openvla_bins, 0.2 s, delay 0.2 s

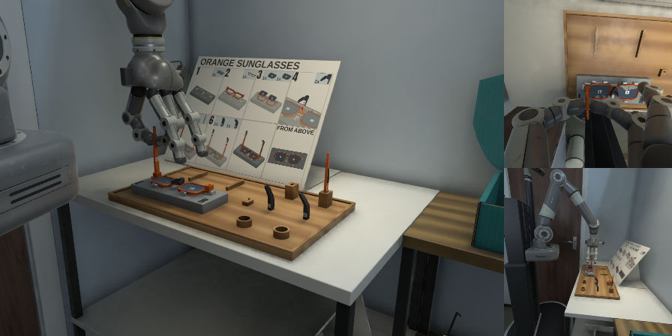R -192 -47 838, 1 96 27, 82 15 -55, 5, tips 0 -17 156, 30 95 176, 0 12 159, -30 96 176. Camera 305, 1 -96 -29

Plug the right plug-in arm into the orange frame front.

128 128 128 128 128 128 27 128 129 128 128 135 123 128 128 128 128 134 124
